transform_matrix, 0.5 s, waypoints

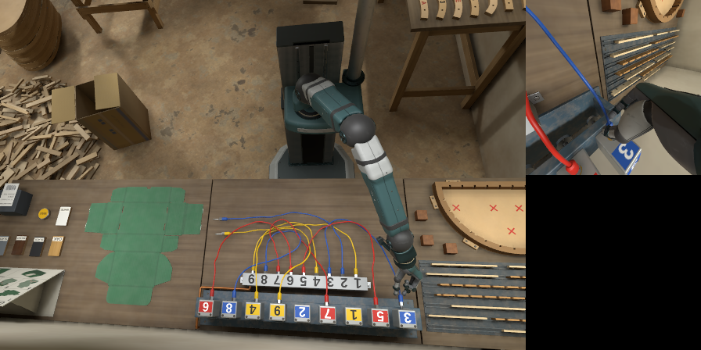R 753 280 151, 72 -33 -61, 4 90 -44, 8, tips 13 31 124, 15 64 125, 7 43 69. Base. Camera 811 -19 1388, -37 -14 -92, -2 99 -14
matrix: -0.696 0.044 0.717 0.753 -0.288 0.897 -0.335 0.280 -0.658 -0.439 -0.612 0.151; gripper: 0.008; thumb: 0.013 0.031 0.124; index: 0.015 0.064 0.125; middle: 0.007 0.043 0.069
base: 0.000 0.000 0.000

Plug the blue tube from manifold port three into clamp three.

matrix: -0.689 0.022 0.724 0.750 -0.316 0.890 -0.328 0.280 -0.652 -0.455 -0.606 0.151; gripper: 0.009; thumb: 0.014 0.030 0.125; middle: 0.007 0.043 0.074
